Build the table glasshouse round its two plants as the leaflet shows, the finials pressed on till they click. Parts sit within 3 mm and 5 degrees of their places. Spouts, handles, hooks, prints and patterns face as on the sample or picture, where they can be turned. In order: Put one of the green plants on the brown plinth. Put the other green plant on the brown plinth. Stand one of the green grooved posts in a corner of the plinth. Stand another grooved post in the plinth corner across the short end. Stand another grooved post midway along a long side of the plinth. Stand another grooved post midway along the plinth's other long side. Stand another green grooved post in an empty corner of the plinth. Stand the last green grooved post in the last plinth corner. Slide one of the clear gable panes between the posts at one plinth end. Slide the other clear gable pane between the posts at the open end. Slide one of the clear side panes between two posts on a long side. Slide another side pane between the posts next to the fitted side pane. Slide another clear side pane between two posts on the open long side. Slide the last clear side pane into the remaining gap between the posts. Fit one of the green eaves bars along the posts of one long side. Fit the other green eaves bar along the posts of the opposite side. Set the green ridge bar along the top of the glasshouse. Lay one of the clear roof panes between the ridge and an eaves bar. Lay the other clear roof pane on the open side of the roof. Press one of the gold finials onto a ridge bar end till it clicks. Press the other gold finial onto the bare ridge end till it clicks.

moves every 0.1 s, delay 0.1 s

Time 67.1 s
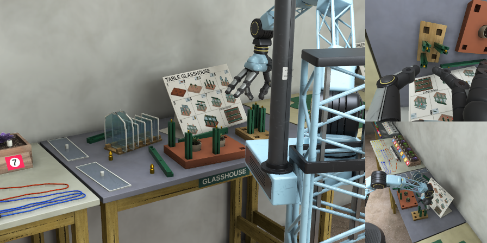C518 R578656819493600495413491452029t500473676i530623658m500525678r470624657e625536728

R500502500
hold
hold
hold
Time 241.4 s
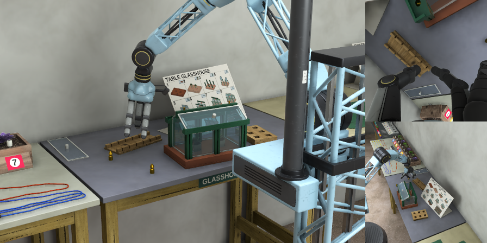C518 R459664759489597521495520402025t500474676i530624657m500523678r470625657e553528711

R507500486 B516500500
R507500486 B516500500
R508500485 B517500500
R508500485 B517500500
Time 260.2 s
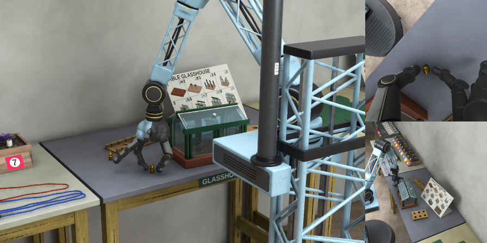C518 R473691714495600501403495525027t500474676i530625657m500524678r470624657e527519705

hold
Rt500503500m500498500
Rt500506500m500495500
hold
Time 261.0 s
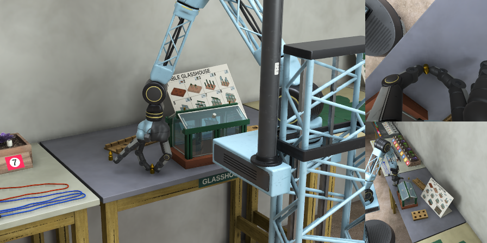C518 R473691714495600502403495525012t500482676i530625657m500517678r470624657e527518705

Rt500505498i500498502m500492497r500498502
Rt500510495i500493506m500484492r500495504
Rt500514493i500493506m500478489r500493506
R500499500i500492506m500479490r500492506
R500494500t500514494i500492506m500478491r500492506
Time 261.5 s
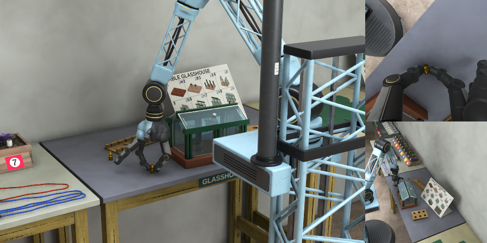C518 R473691714495600501403495525008t500484676i530620661m500515678r470620660e527518705

R500487500i500492506r500492506
R500476500i500492505r500492505
R501464500i500492505r500492505
R502453501i500492505m500478490r500492505
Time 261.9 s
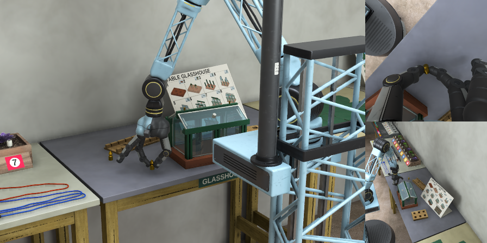C518 R473686714495600502403495525008t500484676i530610668m500515678r470611667e531515703

R503447502i500492505r500492505
R508447506499502500500i500492504r500492504
R515449511499504500500r500492504
R523454518499506499500
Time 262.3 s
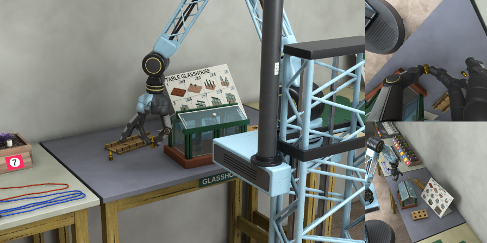C518 R475665715495600502404494527008t500484676i530601674m500515678r470601673e549506696

R530461523500507499500i500496501r500496502
R537471528500509499500
R542479530500510499500
R544485532499510499500
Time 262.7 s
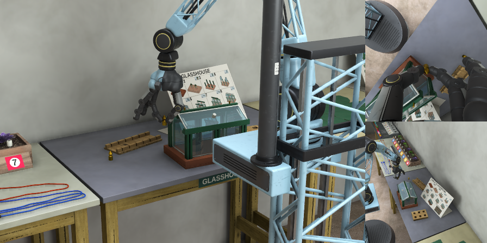C518 R487648724495600502407495536008t500484676i530595676m500515678r470595676e566499686

R544488533500510499500
R545489533500511499500
R544489533500511499500
R544489533500511499500
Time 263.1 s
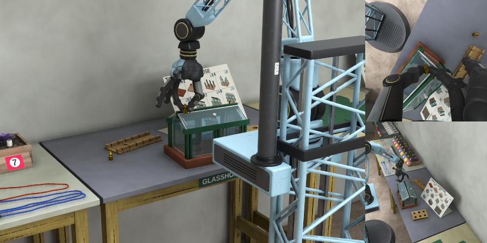C518 R505642738495600502414495550008t500484676i530594676m500515678r470595676e575497679

R544489533501510499500
R545489533501510499500
R545489533501510499500
R543492532500510499500
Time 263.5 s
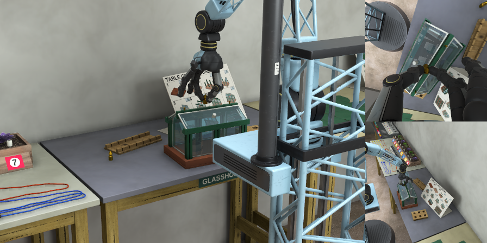C518 R524637752496600503422495563008t500484676i530594676m500515678r470595676e579496676

R541495530500510499500
R534500526501509499500
R527504520501507499500
R516508511
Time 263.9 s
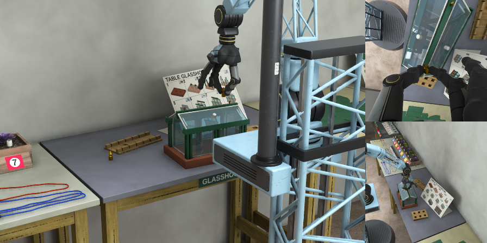C518 R541635765496600503432495573008t500484676i530594676m500515678r470595676e581497678

R507509505
R502506501
R501502500501501500500
hold
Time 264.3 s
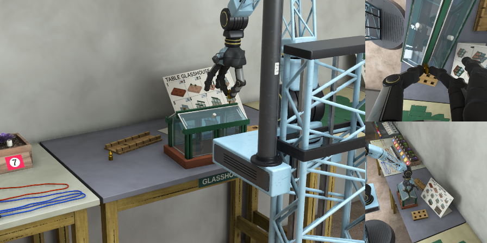C518 R545638768497600503435495575008t500484676i530594676m500515678r470595676e581497682

R500499500500500500500
hold
hold
hold
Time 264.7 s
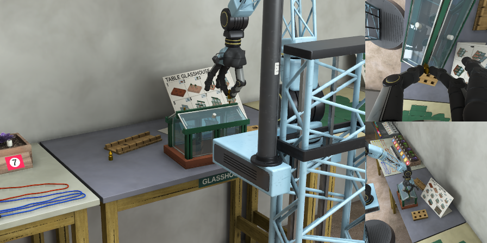C518 R545638768497600504435495576008t500484676i530594676m500515678r470595676e581497681

R500502500501500501500t500517493m500473487
R501504500501499502500t500518492m500472486
R501505499m500471486
R501505500
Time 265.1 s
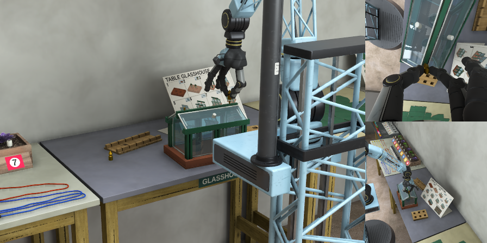C518 R546639768495600505434493575008t500484675i530594676m500515678r470595676e581497681

R500507500
R500508500
R500510500
R500511500
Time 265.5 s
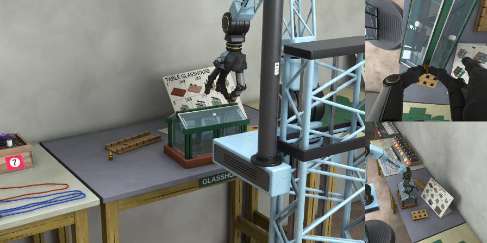C518 R546642768495600505434493575007t500484675i530594676m500515678r470595676e581497683

R501510499
R501511499
R500511499
hold
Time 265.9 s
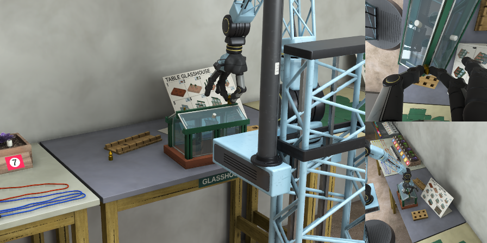C518 R546644768495600505434493575007t500485675i530594676m500515677r470595676e580497685

hold
R500506500
R500502500
R500499500
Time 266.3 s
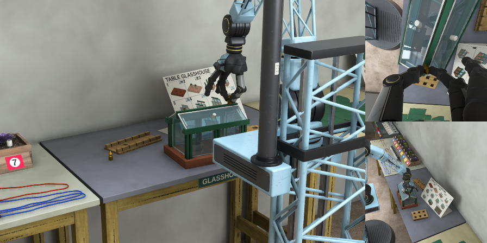C518 R546643768495600505434493575007t500485675i530594676m500515677r470595676e580497684

R500497500
R500497500
hold
hold
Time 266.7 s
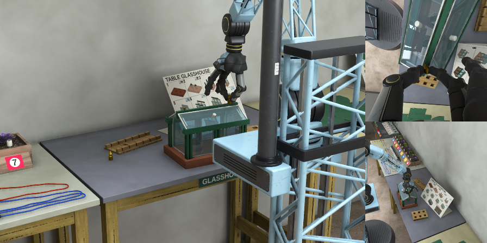C518 R546643768495600505434493575007t500484675i530594676m500515678r470595676e580497684

hold
R500502501
R499503501
R499503501
hold
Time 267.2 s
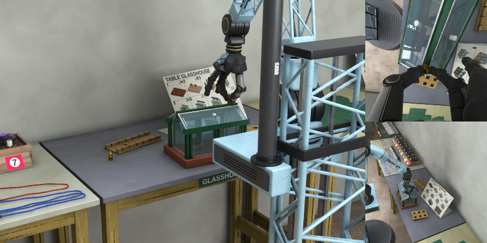C518 R545643768495600505434493575007t500484675i530594676m500515678r470595676e580497684

hold
Rt500509496m500485494
Rt500501500m500499500
Rt500499500m500501500
hold
Rt500499500
Rt500499500i500502499m500501500r500502499
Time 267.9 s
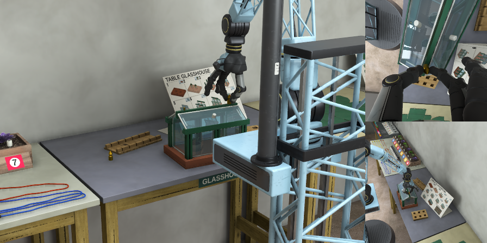C518 R545643768495600505434493575011t500482676i530594676m500517678r470595676e580497685

Rt500495500i500506498m500505500r500505497
Rt500491500i500517491m500508500r500516491
Rt500490500i500520489r500517490
Rt500495500i500519488m500503500r500520487
Rt500499500i500514490r500515489
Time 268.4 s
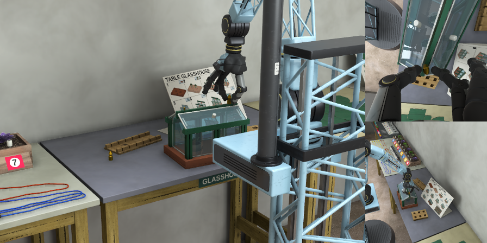C518 R545644768495600505434493575025t500475676i530609669m500523678r470608669e580498685

Ri500509493m500499500r500511492
R500497500
R500492500i500502498
R500483500i500502498
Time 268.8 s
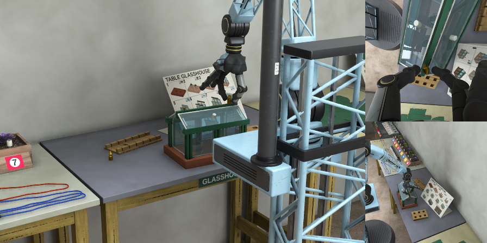C518 R545643768495600505434493575027t500474676i530623659m500524678r470624657e580497684

R499472500
R487474497500499500500i500504497r500500499
R467488494500498500500
R451502492500497500500i500502498r500501499
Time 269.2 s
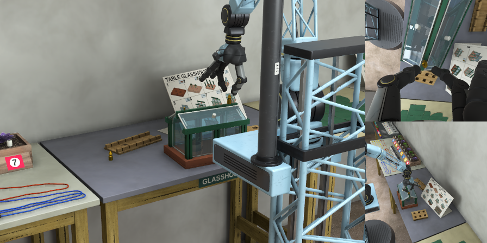C518 R543634768495600505434493575026t500474676i530623659m500523678r470624658e582497678

R446507491500496500500
R447509490500496500500
R448510490499496500500
R448511490499496500500
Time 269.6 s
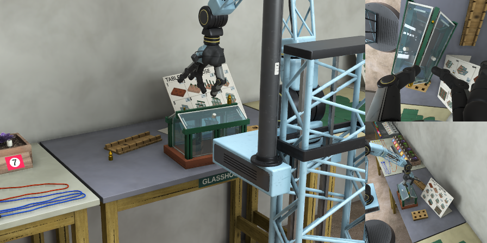C518 R522636764496600505430493571026t500474676i530625657m500523678r470625656e577498684

R448511490500496501500
R448510490500496501500e482508522
R448510491500496501500e480509523
R448510491500497501500e477510522
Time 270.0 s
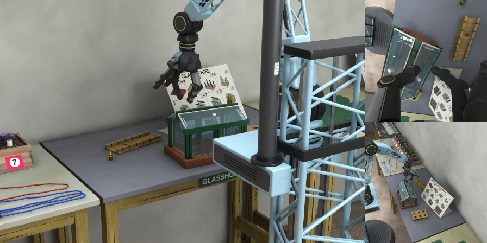C518 R500640759496600504426494567026t500474676i530625657m500523678r470625657e568500693

R447510490500497501500
R448510490500496501500
R449510491500496501500
R448510490500496500500
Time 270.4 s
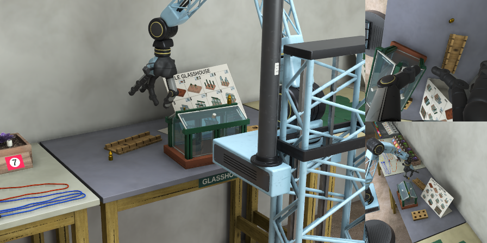C518 R477644755496600503423495563026t500474676i530625657m500523678r470625657e557505702

R448511490500496500500
R449513490500496501500
R450515491500497501500
R453521491500497501500
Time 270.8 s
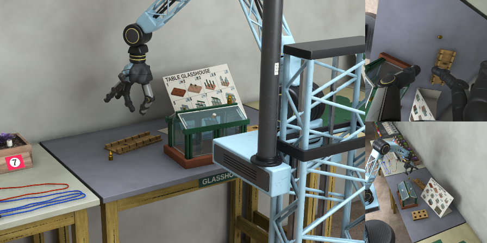C518 R455649751496600503419495559026t500474676i530625657m500523678r470625657e543512709

R457529492500497501500
R466536494500497501500
R475541496
R484541497501499501500
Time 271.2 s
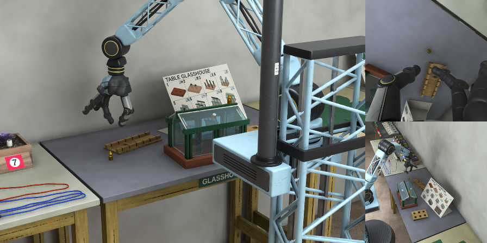C518 R437661747496600502417496555026t500474676i530625657m500523678r470625657e527523714

R492536499
R497526500
R500517500
R501509500
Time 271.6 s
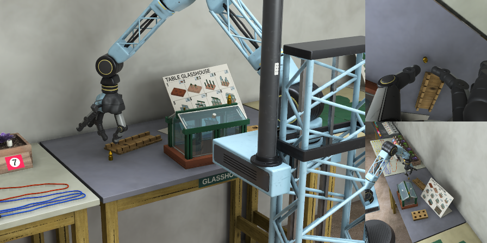C518 R432676746496600503416495554026t500474676i530625657m500523678r470625657e518531718

R501503500
hold
hold
hold
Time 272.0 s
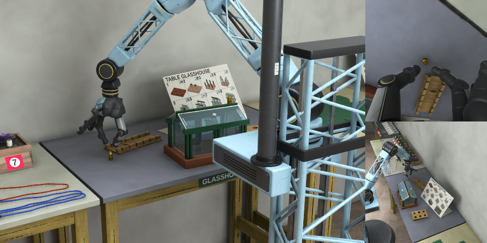C518 R432679746496600503416495554026t500474676i530625657m500523678r470625657e517532718

hold
R500504500
R500510500
R500516500
R500519500
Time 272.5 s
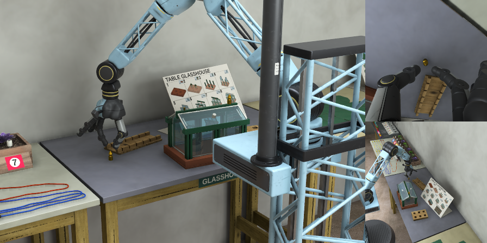C518 R432681746496600503416495554026t500474676i530625657m500523678r470625657e516533718

R500520500
R500518500
R500514499
R500509500
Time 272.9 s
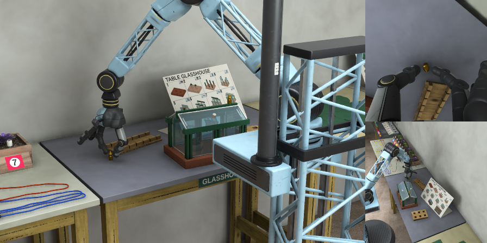C518 R432690746496600503416495554026t500474676i530625657m500523678r470625657e512537720

R501504500
hold
R500500500
hold
Rt500501500m500499500
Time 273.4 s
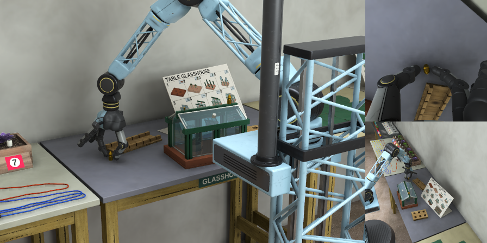C518 R432691746496600503416495554026t500474676i530625657m500523678r470625657e511538720

Rt500505500m500495500
hold
Rt500505500m500495500
Rt500505500m500495500
Rt500504500m500495500
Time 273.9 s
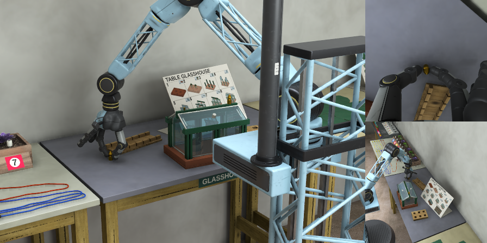C518 R432691746496600503416495554017t500478676i530625657m500519678r470625657e511538720

Rt500504500m500495500
Rt500502499m500496498
Rt500507497i500495504m500488495r500495504
Rt500512495i500493506m500481491r500493506
Rt500513494i500493506m500479490r500493506
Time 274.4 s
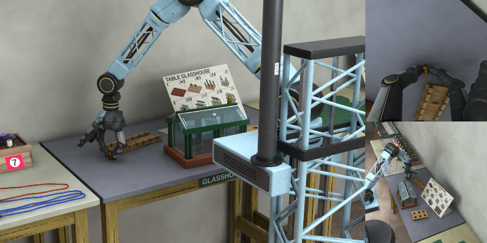C518 R432691746496600503416495554011t500481676i530624658m500515678r470624658e511538720

R500495500t500514495i500492506r500492506
R501488500i500492506m500480491r500492506
R502477500t500513495i500492506r500492506
R504467500500501500500i500492505r500492505
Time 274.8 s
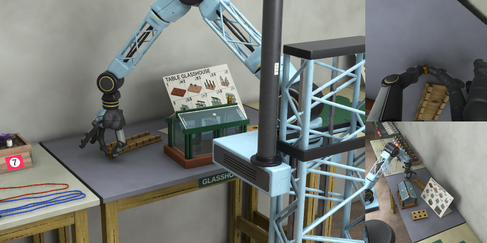C518 R432689746496600503416495554008t500483675i530614665m500514677r470614665e512537720

R510458500500502500500i500492505r500492505
R517454500500504500500i500492505r500492505e529473490
R525454500500506500500i500492505r500492505
R532459501499507499500
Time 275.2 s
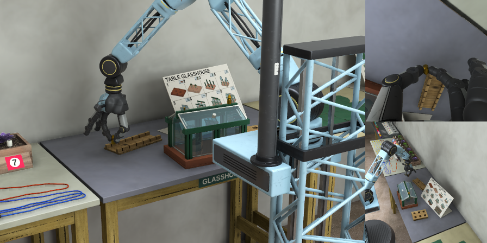C518 R436673746495600503418494557008t500483675i530605672m500514677r470605672e522527716

R538465500499508499500
R543470500500509499500
R546474500500510499500
R548477500499511499500
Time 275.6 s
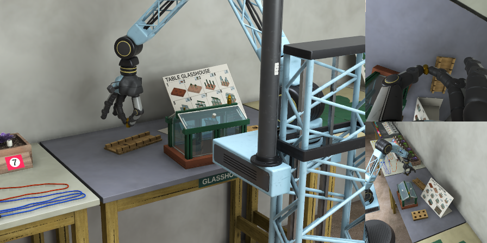C518 R452657746496600504425494566008t500483675i530599675m500514677r470599675e537515708

R549479501499511499500
R549479501499511499500
R549479500500511500500
R549480500500511499500
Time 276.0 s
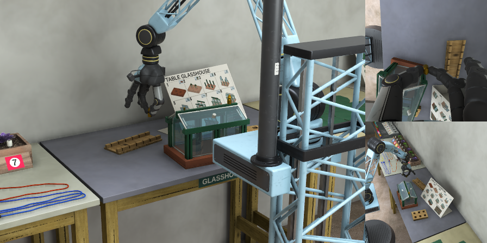C518 R472647747497600504437495578008t500483675i530599675m500514677r470599675e552506699

R547481500499510499500
R544483501499510499500
R538487501500509499500
R530491500500507499500
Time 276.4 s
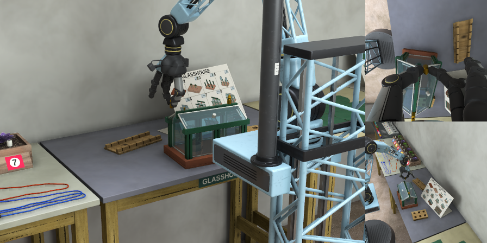C518 R492639747497600504450495586008t500483675i530599675m500514677r470599675e567500687

R520497500500504499500
R511501501500502499500
R505502500
hold
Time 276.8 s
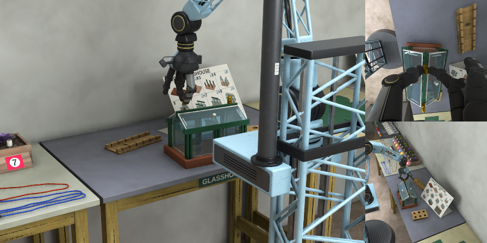C518 R502637747498600505456495590008t500483675i530599675m500514677r470599675e572498682

hold
hold
hold
R499502501t500517493i500501499m500475489r500500499
R499504501499500501500t500517492m500474487
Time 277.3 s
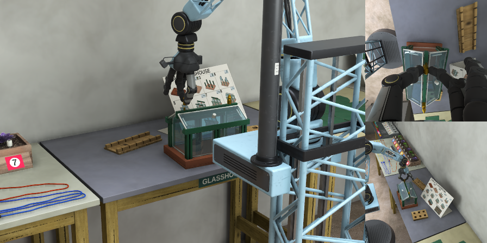C518 R502638747498600505456495590008t500483675i530599675m500514677r470599675e572498682

R499506501t500518492i500500499m500473487r500499500
R500506501500500501500i500498501r500496501
R500507500i500496501
R500508500
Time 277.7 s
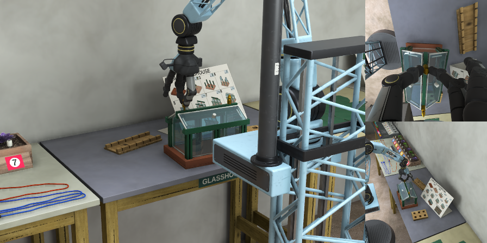C518 R502640747497600504456495590008t500483675i530598675m500514677r470596676e571498684

R500510500
R500510500
R501509499
R501511499
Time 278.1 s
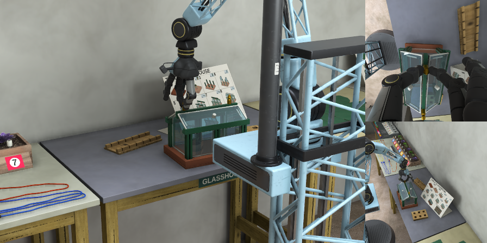C518 R502643747497600505457494590008t500483675i530595676m500514677r470594676e569499686

R501511499
hold
hold
hold
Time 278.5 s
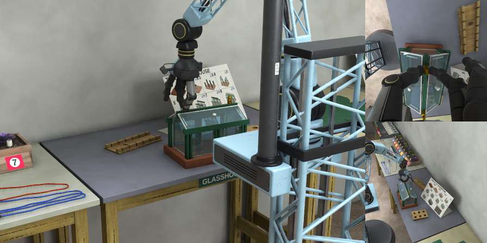C518 R502644747496600505456494590008t500484674i530595676m500515677r470594676e569499686

R500506500
R500502500
R500499500
R500497500
R501497500
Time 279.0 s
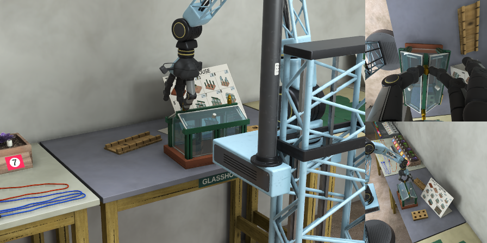C518 R502643747497600505456494590007t500484675i530595676m500515677r470594676e569499685

Rt500512495i500499501m500480491r500500501
R500499500t500506498i500498501m500488496r500499501
Ri500499501r500499501
hold
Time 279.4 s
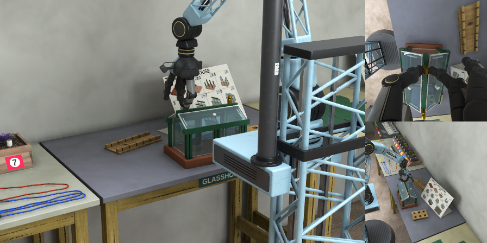C518 R502642747497600504456495590009t500483675i530594676m500515678r470594677e570499685

Rm500487495
hold
R500502500
R500504501
hold
Rt500509497m500486495r500501499
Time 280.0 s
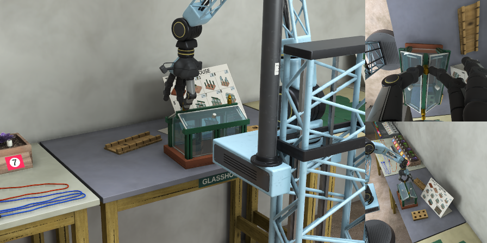C518 R502643747497600504456495590009t500483675i530594677m500515678r470593677e569499686

R500502500t500511496m500483493
Rt500512495m500481491
Rt500510496m500484493
R500501500t500503499m500495498
Rt500499500m500501500r500499501
hold
Rt500499500m500501500
Rt500499500m500501500
Rt500497500m500503500
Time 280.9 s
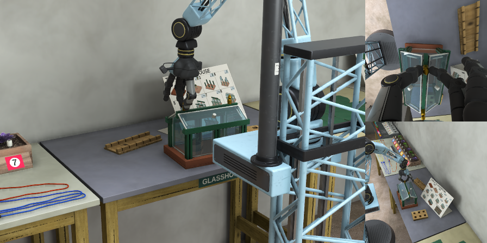C518 R502643747497600504456495590012t500481675i530594677m500516678r470593677e569499686

Rt500492500i500510495m500508500r500510495
Rt500487500i500519490m500512500r500517491
Rt500487500i500520489m500512500r500517491
Rt500488500i500516489m500511500r500516489
Rt500489500i500509493m500511500r500514489
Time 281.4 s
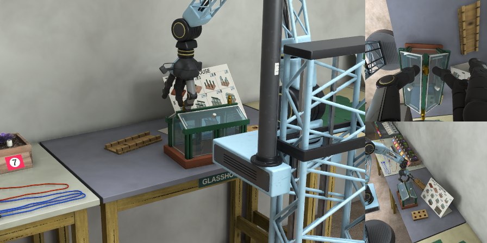C518 R502643747497600504457495590034t500470676i530611668m500527678r470608670e569499686

Rt500489500i500509492m500511500r500512491
Rt500488500i500510492m500512500r500508494
Ri500509492r500504497
Ri500505496
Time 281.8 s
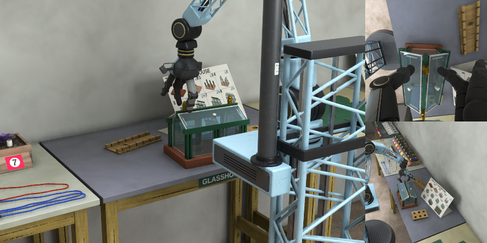C518 R502643747497600504456495590059t500458676i530620661m500540678r470624658e569499686

hold
hold
hold
hold
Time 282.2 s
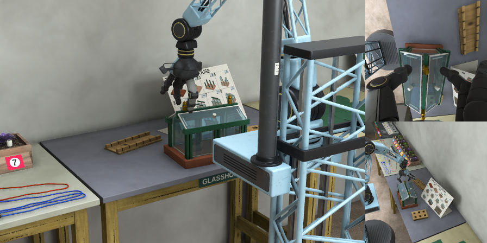C518 R502643747497600504456495590069t500453676i530623658m500545678r470625657e569499686

R500499500i500502498
R500498500
R500495500
R501488499
R502478498
